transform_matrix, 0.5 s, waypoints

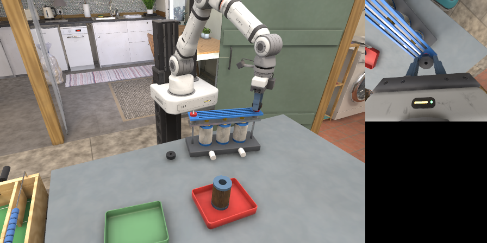R 613 45 186, 0 0 -100, -53 85 0, 37. Camera 1187 -577 583, -76 40 -51, 46 89 0
matrix: -0.846 -0.534 0.002 0.613 -0.534 0.846 0.000 0.045 -0.002 -0.002 -1.000 0.186; gripper: 0.037

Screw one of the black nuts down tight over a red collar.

matrix: -0.715 -0.699 0.000 0.614 -0.699 0.715 -0.007 0.046 0.005 -0.005 -1.000 0.185; gripper: 0.046
